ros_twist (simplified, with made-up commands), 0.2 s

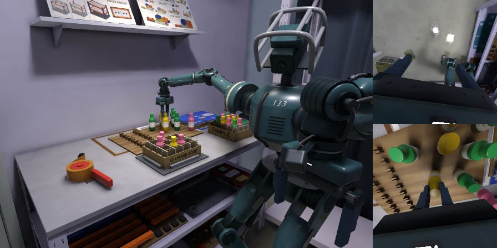R 234 -737 130, 0 0 -100, -97 -25 0, 24. L 426 405 239, 0 0 -100, 0 -100 0, 110. Base. Camera 774 610 512, -44 -85 -29, -89 46 0

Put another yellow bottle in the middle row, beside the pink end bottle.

right_twist: {linear: {x: 0.008, y: 0.025, z: 0.142}, angular: {x: 0.00, y: 0.00, z: 0.00}}
right_gripper: {position: 0.020}
left_twist: {linear: {x: 0.000, y: 0.000, z: 0.000}, angular: {x: 0.00, y: 0.00, z: 0.00}}
left_gripper: {position: 0.110}
cmd_vel: {linear: {x: 0.000, y: 0.000}, angular: {z: 0.00}}
